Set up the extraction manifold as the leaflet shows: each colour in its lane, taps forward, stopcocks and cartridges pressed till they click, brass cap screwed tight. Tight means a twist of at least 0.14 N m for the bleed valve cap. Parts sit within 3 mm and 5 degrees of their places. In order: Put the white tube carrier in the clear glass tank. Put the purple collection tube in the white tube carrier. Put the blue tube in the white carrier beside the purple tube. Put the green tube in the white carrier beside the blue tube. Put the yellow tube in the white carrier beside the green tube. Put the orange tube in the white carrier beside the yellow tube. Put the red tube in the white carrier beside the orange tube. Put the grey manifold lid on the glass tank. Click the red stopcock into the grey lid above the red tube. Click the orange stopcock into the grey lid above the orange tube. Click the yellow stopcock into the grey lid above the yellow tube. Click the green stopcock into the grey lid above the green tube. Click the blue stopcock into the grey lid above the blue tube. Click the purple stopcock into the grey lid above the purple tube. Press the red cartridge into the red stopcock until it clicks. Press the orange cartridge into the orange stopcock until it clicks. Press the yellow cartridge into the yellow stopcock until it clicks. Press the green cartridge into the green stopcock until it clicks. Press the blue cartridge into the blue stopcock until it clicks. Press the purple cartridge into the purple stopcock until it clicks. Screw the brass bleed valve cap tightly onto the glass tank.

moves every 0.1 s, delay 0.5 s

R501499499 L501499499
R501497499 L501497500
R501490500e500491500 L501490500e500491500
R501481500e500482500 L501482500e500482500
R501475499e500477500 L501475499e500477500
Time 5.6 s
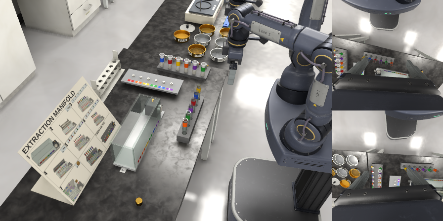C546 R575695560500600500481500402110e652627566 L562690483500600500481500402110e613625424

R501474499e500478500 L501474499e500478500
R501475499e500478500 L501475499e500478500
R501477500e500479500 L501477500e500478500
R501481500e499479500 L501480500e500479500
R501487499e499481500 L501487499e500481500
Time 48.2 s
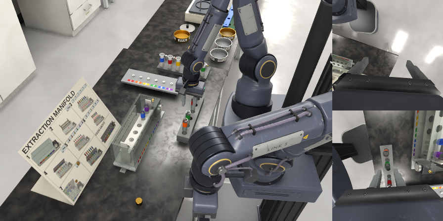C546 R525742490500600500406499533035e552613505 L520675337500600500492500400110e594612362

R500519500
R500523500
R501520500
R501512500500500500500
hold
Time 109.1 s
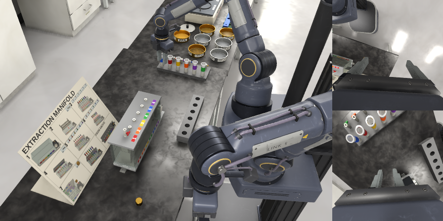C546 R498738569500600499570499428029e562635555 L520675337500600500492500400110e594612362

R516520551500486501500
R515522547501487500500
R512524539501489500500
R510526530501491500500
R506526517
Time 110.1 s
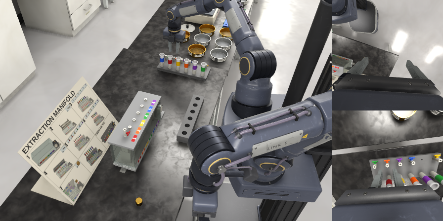C546 R513760615500600500593500464029e566663572 L520674338500600500492500400110e594612362

R501499499
R501500499
R501508499e502508503
R501516498499499501500
R500520498
R500518499
R500510498
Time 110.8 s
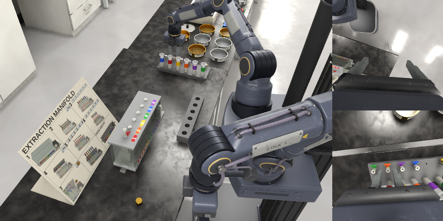C546 R513764615500600500593500464029e565666573 L520674338500600500492500400110e594612362

R501502499
hold
R502499500500500500471
hold
R501499499
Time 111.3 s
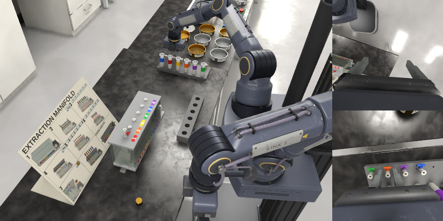C546 R513773615500600499594500465029e565672574 L520674338500600500492500400110e594612362

hold
hold
hold
hold
hold
hold
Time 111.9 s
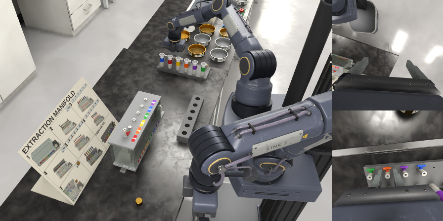C546 R513773615500600499594500465027e565672574 L520674338500600500492500400110e594612362

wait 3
R501499498
hold
hold
R501485499
R501470499
R500458499
R500454497500501500500
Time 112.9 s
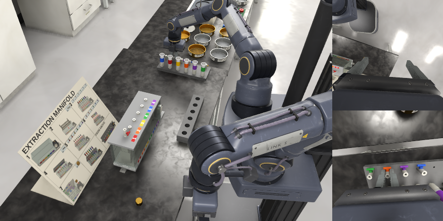C546 R513773614500600500594500465012e565672574 L520674338500600500492500400110e594612362

R497457488500503500500
R494463476500507500500
R490469464500510500500
R487473454500513500500
R486477450499514499500
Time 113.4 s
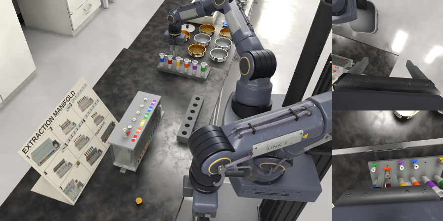C546 R513758614500600500594500465012e567661572 L520674338500600500492500400110e594612362

R485480448499514500500e496475482
R485483448500515500500e496479483
R486484448500515500500
R486485448499515500500
R485486448499515500500
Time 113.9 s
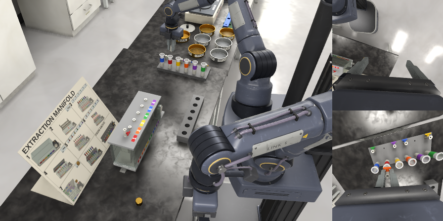C546 R507742595500600500585500447012e567644563 L520674338500600500492500400110e594612362

R485488448500515500500
R485489446500515500500
R485489446500515500500
R485489446499515500500
R485490447499515500500
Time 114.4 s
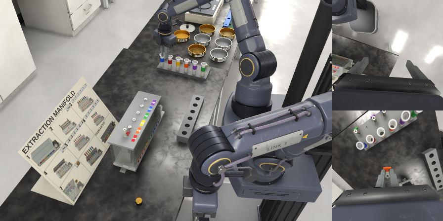C546 R498734567499600500567500426012e564633554 L520674337500600500492500400110e594612362

R485491447499516500500
R485492446500516500500e481499485
R485493447500515500500
R485494447500515500500
R485494446500516500500
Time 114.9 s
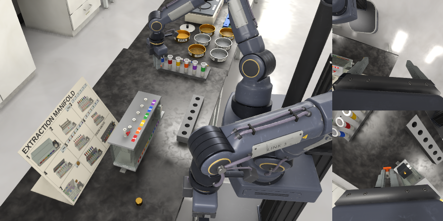C546 R490729539500600500545500411012e556628544 L520674337500600500492500400110e594612362

R485495445499516501500
R485496447499515501500
R484497446500515500500
R485498447500515500500
R485499446500516501500
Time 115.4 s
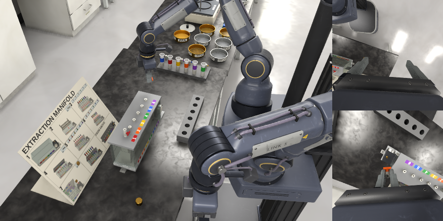C546 R481725510500600501517501401012e545628534 L520675337500600500492500400110e594612362

R485501448500516501500e476511469
R485505448499515500500
R486509451499514500500
R490514463500510501500
R494515477500506501500
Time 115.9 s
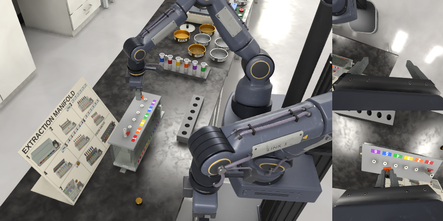C546 R472724482500600501489501401012e532630518 L520675337500600500492500400110e595612362

R498510490499503501500
R500503498
hold
R501499501500500500500
R501500501
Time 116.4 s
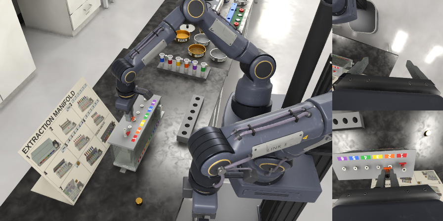C546 R465730460500600501468501405012e522638503 L520675337500600500492500400110e595612362

R501504503500501499500
R501508504
R501508503
R502507502
R501506501
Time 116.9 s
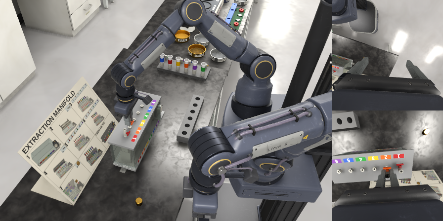C546 R465731459499600500467500406012e521638502 L520675337500600500492500400110e595612362

R501506501
hold
R501501501
hold
hold
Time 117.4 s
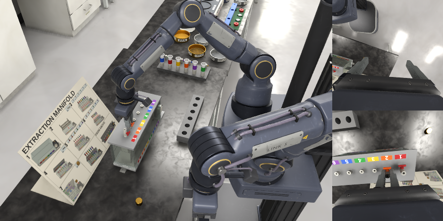C546 R465735460500600500466500406012e520640503 L520675337500600500492500400110e595612362

R501506501
R501511501
R501511501
hold
R501504501
R501499501
R501498501
hold
